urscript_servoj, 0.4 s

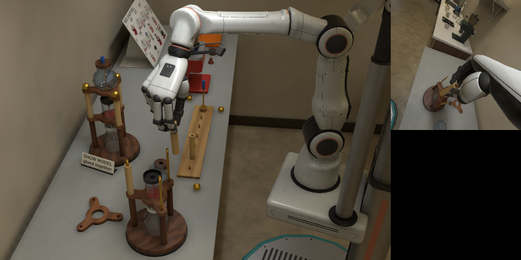R joints -24 -2 91 6 88 -89, 453 309 440, -1 -2 -100, 13 99 -2, 10, tips 21 51 176, 34 83 178, 9 81 178, -14 60 79, -31 59 72. Torso joints 471. Base. Camera -57 1322 1244, 32 -74 -59, -92 -39 -1
servoj([-0.4166, -0.0332, 1.5839, 0.1101, 1.5275, -1.5478])
rq_move(236)
set_thumb([0.021, 0.051, 0.176])
set_index([0.034, 0.083, 0.178])
set_middle([0.009, 0.081, 0.178])
set_ring([-0.014, 0.060, 0.079])
set_little([-0.031, 0.059, 0.072])
set_torso([0.471])
set_base([0.000, 0.000, 0.0000])

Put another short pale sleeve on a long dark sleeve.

servoj([-0.5699, 0.0941, 1.4390, 0.1149, 1.4670, -1.4375])
rq_move(255)
set_thumb([0.022, 0.064, 0.172])
set_index([0.033, 0.076, 0.176])
set_middle([0.009, 0.074, 0.175])
set_ring([-0.014, 0.061, 0.079])
set_base([0.000, 0.000, 0.0001])
